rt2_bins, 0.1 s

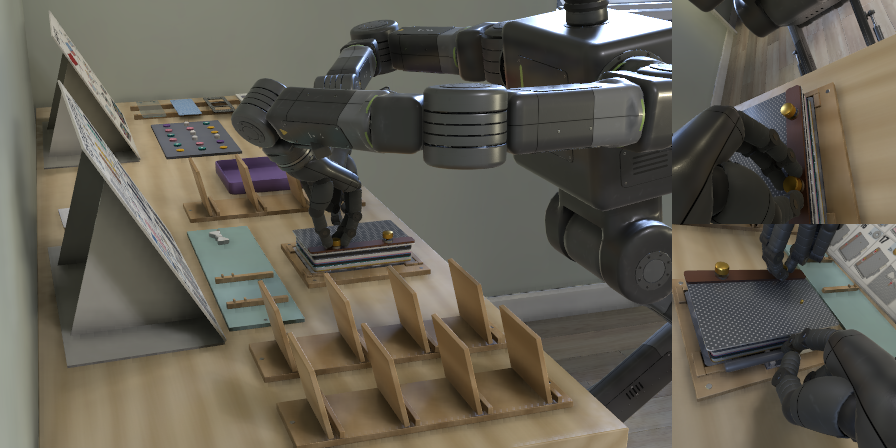R 380 -130 16, -21 24 -95, 69 72 3, 0, tips 32 78 94, 29 110 121, 5 40 64, -10 37 59, -22 38 55. L 452 33 49, 0 0 -100, 94 34 0, 7, tips 15 -34 124, 24 -57 125, 6 -55 125, -10 -42 56, -22 -42 51. Base. Camera 825 1295 531, -27 -90 -33, -96 29 0

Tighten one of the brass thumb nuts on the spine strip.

0 128 128 128 128 128 128 255 128 128 128 128 128 128 128 128 128 128 128 128 128 128 128 128 128 128 127 128 107 255 127 129 128 128 128 128 128 128 128 128 127 127 128 128 128 128 128 128
